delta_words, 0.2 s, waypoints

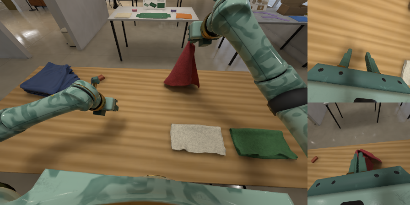R 172 218 504, -8 63 77, 99 0 10, 3. L -202 438 300, 5 91 42, 99 -1 -10, 41. Base. Camera 1421, 0 80 60, 100 0 0

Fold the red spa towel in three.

R left 17 up 33 near 10 tipaway 1 open 1 L right 0
